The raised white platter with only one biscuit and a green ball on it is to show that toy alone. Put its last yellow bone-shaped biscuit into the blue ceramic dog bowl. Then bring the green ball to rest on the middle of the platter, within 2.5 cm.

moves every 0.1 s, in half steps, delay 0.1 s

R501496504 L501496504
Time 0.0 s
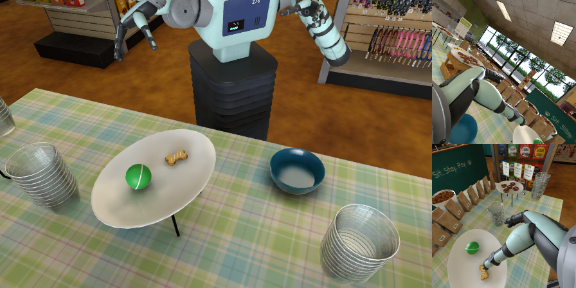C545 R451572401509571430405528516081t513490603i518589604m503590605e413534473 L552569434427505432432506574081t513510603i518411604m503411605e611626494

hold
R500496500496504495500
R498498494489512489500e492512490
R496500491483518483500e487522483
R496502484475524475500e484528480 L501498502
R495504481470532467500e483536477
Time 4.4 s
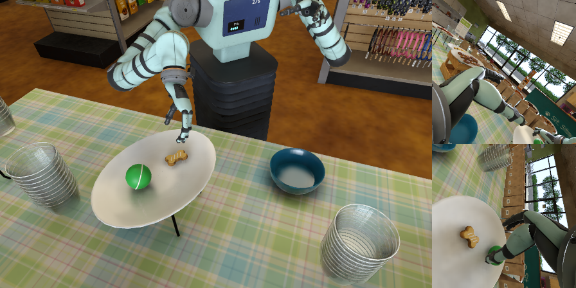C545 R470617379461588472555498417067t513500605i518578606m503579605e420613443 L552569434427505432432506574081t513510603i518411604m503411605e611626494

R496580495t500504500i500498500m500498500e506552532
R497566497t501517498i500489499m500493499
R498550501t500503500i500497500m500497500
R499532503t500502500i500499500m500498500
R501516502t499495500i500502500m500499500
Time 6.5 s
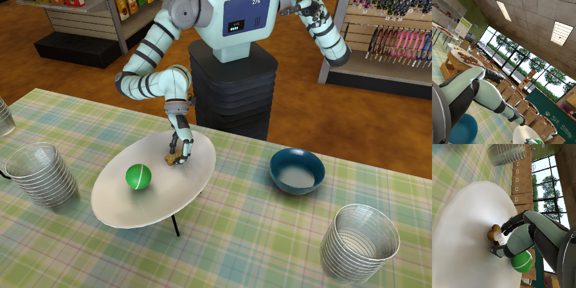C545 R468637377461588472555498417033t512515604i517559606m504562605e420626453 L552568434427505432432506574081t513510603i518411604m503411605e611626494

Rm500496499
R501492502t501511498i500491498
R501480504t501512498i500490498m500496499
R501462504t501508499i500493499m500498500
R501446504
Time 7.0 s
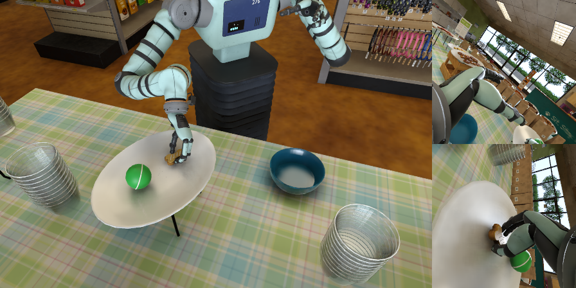C545 R468636377461588472555498417029t513518604i518559605m503560605e420625452 L552569434427505432432506574081t513510603i518411604m503411605e611626494

R501444504
R503452501
R501466502
R501482502
hold
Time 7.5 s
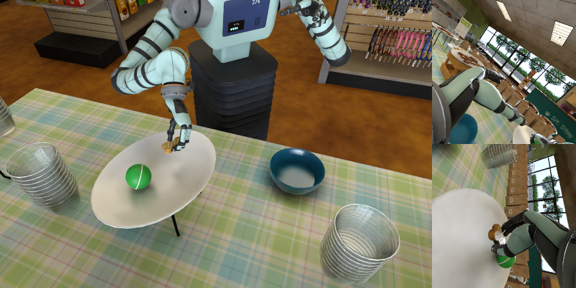C545 R468624377461588472555498417030t513517604i518559605m503560605e420619447 L552568434427505432432506574081t513510603i518411604m503411605e611626494

hold
R528498506498492501500
R558500512498484501500e530512484
R583500515500476500500e543514477
R598502516500470500500e549512472
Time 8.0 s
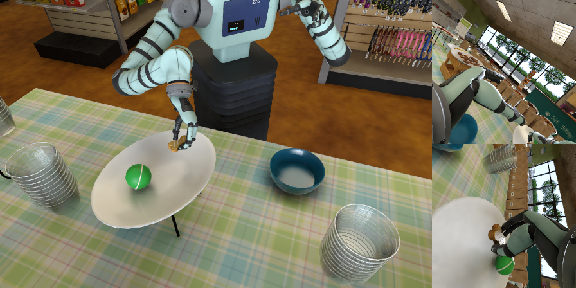C545 R474624378463588470560498420030t513517604i518559605m503560605e423620445 L551568434427505432432506573081t513510603i518411604m503411605e611626494

R603504518500470500500e553512471
R604502520500470500500t501511498i500492498m500497499e558512473
R605502518498468501500t501513498i500491498e561512475
R605504518497468499500m500496499
R603506518499468498500i499491498
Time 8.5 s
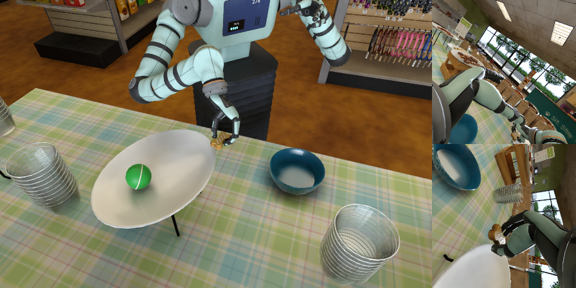C545 R503626382471587460580499440029t513518604i518559605m503560605e438623438 L552568434427505432432506573081t513510603i518411604m503411605e611626494

R603508518500468500500
R603516516500468500500
R601524517499468498500
R596534517499468498500
R592544516499468498500
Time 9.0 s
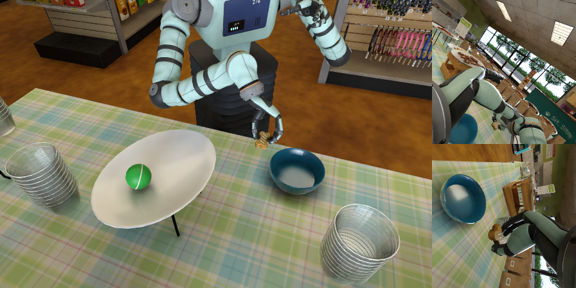C545 R529629385483587454593499464029t513518605i517559605m503560605e455625433 L552568434427505432432506573081t513510603i518411604m503411605e611626494

R582556513499468498500
R573570513499468498500e541524517
R559582509499468498500
R544590509499470498500
R528598506499478498500
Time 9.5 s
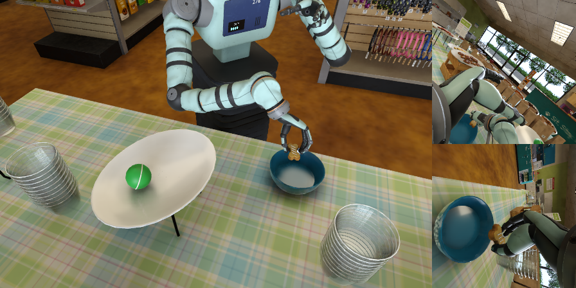C545 R554648389499587451600499496029t513518605i517559605m503560605e467629436 L552568434427505432432506573081t513510603i518411604m503411605e611626494

R514600503
R505586502499496498500
R499566503
R499540503
R497520503t501511498i500492498m500497499
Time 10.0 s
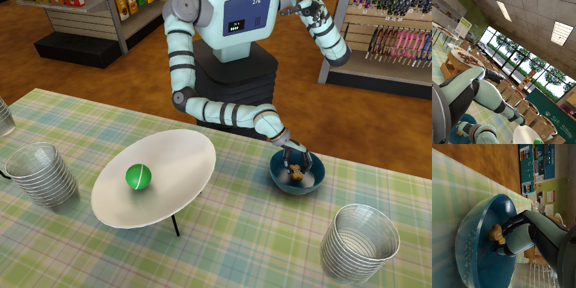C545 R559670389505587450600498507029t513518605i517559605m503560605e469635441 L552569434427505432432506573081t513510603i518411604m503411605e611626494

Rt501509498i500494498m500498499
hold
hold
Ri500493499
hold
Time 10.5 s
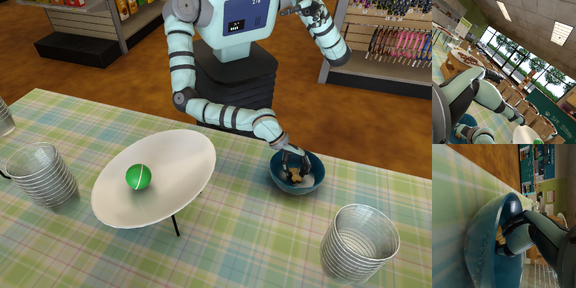C545 R558675389505587450600498507029t513518604i518559605m503560605e469636442 L552568434427505432432506574081t513510603i518411604m503411605e611626494

hold
R498498501
hold
hold
Rt501507499i499495499m500498500
Rt500502500i500498500m500499500
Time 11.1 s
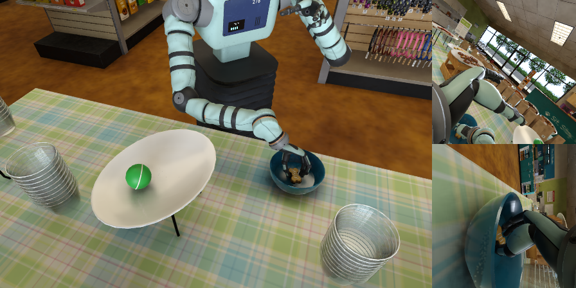C545 R558675389505587450600498506029t513518604i518559605m503560605e469636442 L552568435427505432432506574081t513510603i518411604m503411605e611626494

Rt500499500i500501500m500501500
Rt500499500
Rt500499500i500502500m500502500
Rt500498500i500503500m500503500
Rt500496500i500505500m500504500
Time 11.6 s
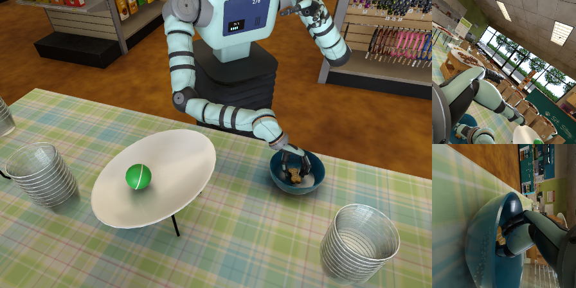C545 R558675389505587450600498506033t512515605i518560605m503562605e469636442 L552568434427505432432506574081t513510603i518411604m503411605e611626494

Ri501506500
Rt500498500
Ri501504500
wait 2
Ri500501500
hold
Ri500500501
R500494500t500498500i500504500m500503500
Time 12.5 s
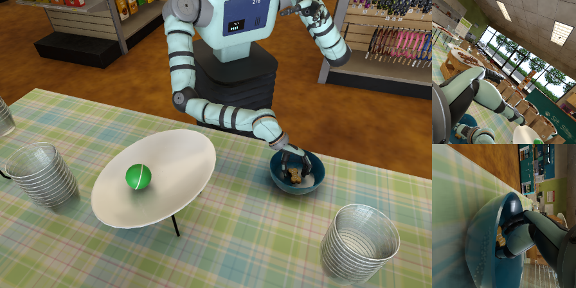C545 R558675389505587450600498506042t512512605i518567605m503565605e469636442 L552568435427505432432506574081t513510603i518411604m503411605e611626494

R500478500t500492500i500511500m500509500
R501456502t500487500i500515499m500514500
R499432503500504500500t501483500i500515500m500517501
R496412501500508500500t501486499m500514500
R492398501497516499500i500505500
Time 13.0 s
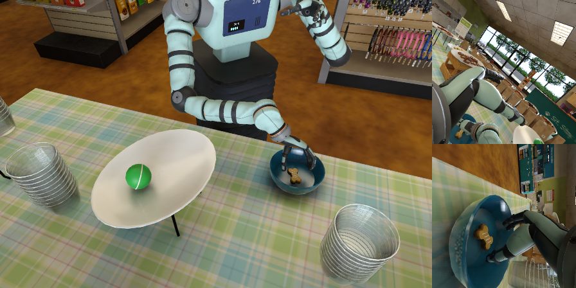C545 R558664389504587450600498504075t513496605i518585605m503582606e468634440 L552568434427505432432506574081t513510603i518411604m503411605e611626494

R487392499496524495500e506486489
R474392495498528494500
R463396493498530494500
R451402489498530494500
R436410484498530494500
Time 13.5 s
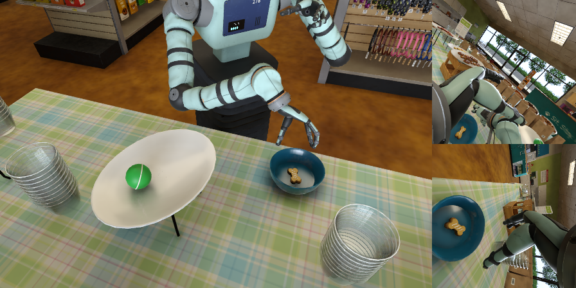C545 R551636388496585448598493481081t513491604i518585605m503587605e468629436 L552568435427505432433506574081t513510603i518411604m503411605e611626494

R424424480498530494500
R413436480496530495500
R406450478499528496500
R401462476499528496500
R396474474498530494500e446502510
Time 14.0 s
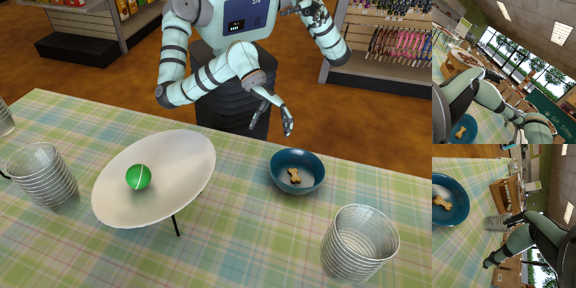C545 R528618382487585449589487456081t513491604i518585605m503587605e458625433 L552568435427505432433506574081t513510603i518411604m503411605e611626494

R394482474498530494500e446506516
R394490474497530497500
R394492474497530497500
R394494474499528496500
R394496474498528494500
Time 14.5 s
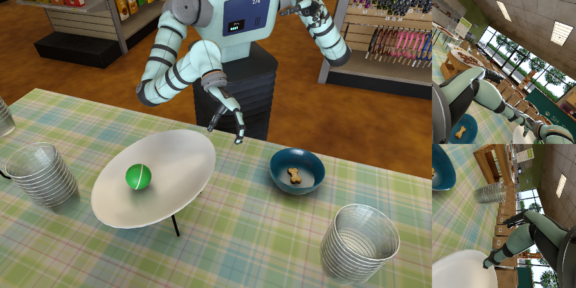C545 R498615374478585452573482434081t513491604i518585605m503587605e442625438 L552568434427505432433506574081t513510603i518411604m503411605e611626494

R394496476496530495500
R394494476497530497500
R396494474499530496500e467500521
R398496475498528494500
R410500479497526497500
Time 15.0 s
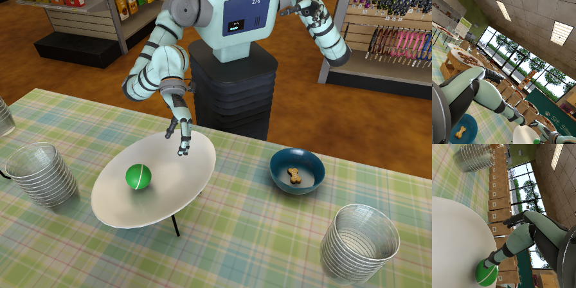C545 R472615367471585457553477419081t513491604i518585605m503587605e429625445 L552568434427505432433506574081t513510603i518411604m503411605e611626494

R425504484497522499500
R448506488497516499500
R470504494497510499500
R487502499
hold
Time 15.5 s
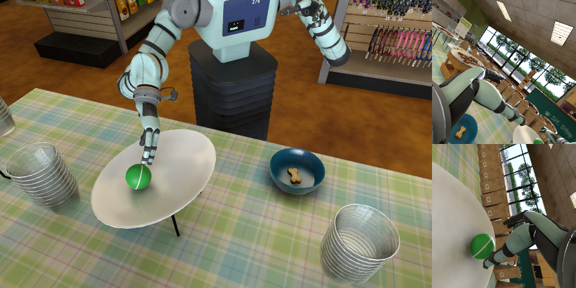C545 R453617362466586461537474411081t513491604i518585605m503587605e424625449 L552568434427505432432506574081t513510603i518411604m503411605e611626494

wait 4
R503494503
hold
R501496504
hold
R501496504
R501498502
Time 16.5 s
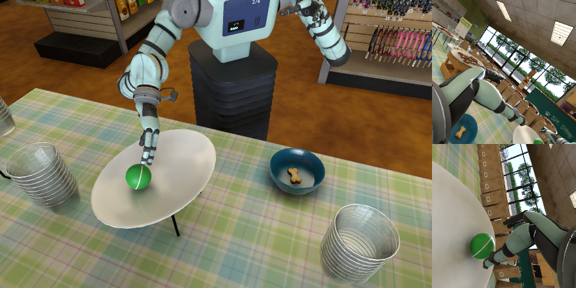C545 R453617362466585461537474411081t513491604i518585605m503587605e423625449 L552568434427505432432506574081t513510603i518411604m503411605e611626494

R497510499
R491526493
R484544487502500499500
R480556482
R482552481
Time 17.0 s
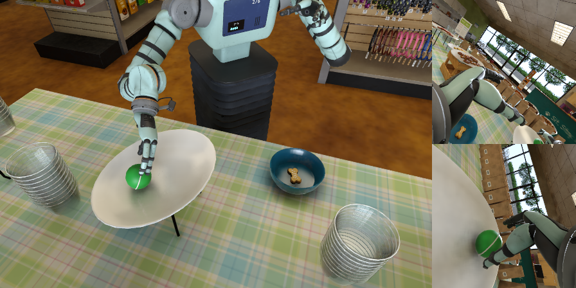C545 R451625360466586462537475411081t513491604i518585605m503587605e423627451 L552568434427505432432506574081t513510603i518411604m503411605e611626494

R485540484
R490522491
R495510498
hold
hold
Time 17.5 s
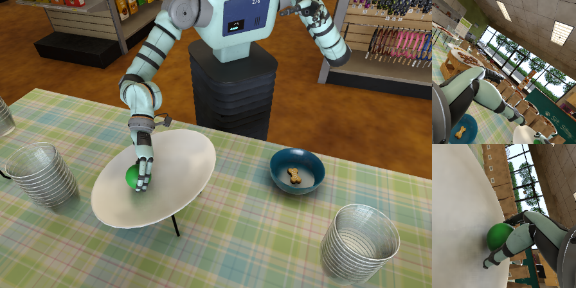C545 R448633356466586462537475411081t513491604i518585605m503587605e423629454 L552568434427505432432506574081t513510603i518411604m503411605e611626494

hold
Rt500507501i500497500m500495500
Ri500497500
Rt500506500i500499499m500495500
Rt500504500i500502499m500495500
Rt500504500i500507498m500495500
Rt500505500m500495500
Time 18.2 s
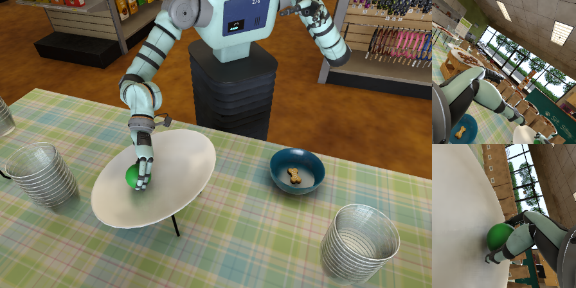C545 R448633356466586462537475411069t513499605i518580607m503581605e423629454 L552568434427505432432506574081t513510603i518411604m503411605e611626494

Rt500505500m500495500
Rt500504500m500495500
Rt500505500m500495500
Rt499503500i499500500m500499500
Rt500509500i500496501m500498500
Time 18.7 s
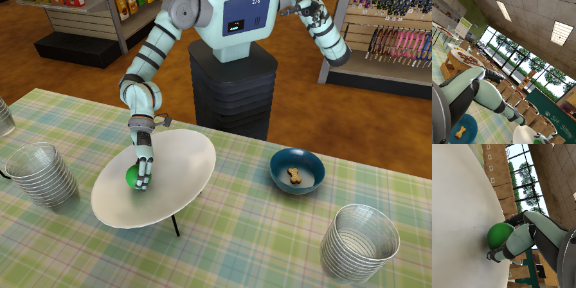C545 R447633356466586462537475411064t513503605i518585606m503576605e423629454 L552568434427505432432506574081t513510603i518411604m503411605e611626494

Rt500514500i500493502m500496500
R501490502m500495500
R501480502t500512499i500494501m501491499
R501470504
R501464504
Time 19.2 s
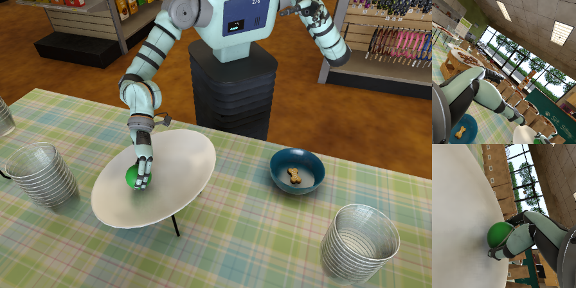C545 R447632356466586462537475411058t514507605i518580607m503576605e423628453 L552568434427505432432506574081t513510603i518411604m503411605e611626494

R501470504t499512499
Rt499513499i499495500m500493499
hold
R501496502
Rt501512499i500496500m500493500
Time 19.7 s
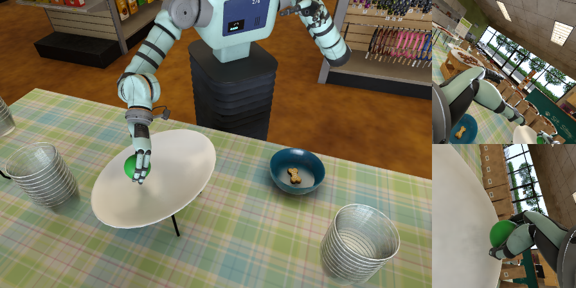C545 R447627356466586462537475411052t513510605i517577607m503572605e422627452 L552569434427505432432506574081t513510603i518411604m503411605e611626494

R507496508
R517496517
R529504525
R538516532
R533524530
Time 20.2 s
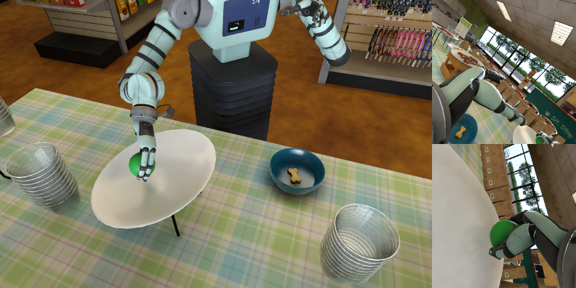C545 R450627358466586461537475411051t513511605i517576606m503572605e423628453 L552568434427505432432506574081t513510603i518411604m503411605e611626494

R520530518
R508526510
R502516506
R501504502
R501498502
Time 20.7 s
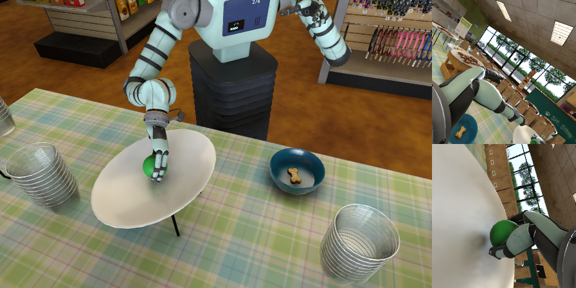C545 R456635363466586462537475411051t513511605i517576606m503572605e425633456 L552568434427505432432506574081t513510603i518411604m503411605e611626494

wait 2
Rt500506499i500499500m500497499
Rt499500500i500499500m500499500
Rt500499500i500501500m500501500
Rt500499500i500502500m500502500
Rt500499500i500503500m500502500
Rt500498500i500503500m500503500
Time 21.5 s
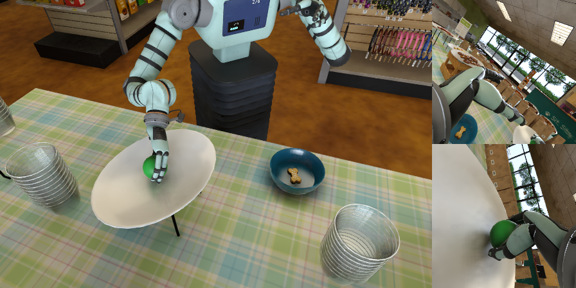C545 R456636363466586462537475411055t513508604i518578606m503574605e425633456 L552568434427505432432506574081t513510603i518411604m503411605e611626494

Rt500487500i500507499m500509500
Rt500483499i500509498m500510500
Rt501483498
Rt502488497i500503499
R502492506t502493498
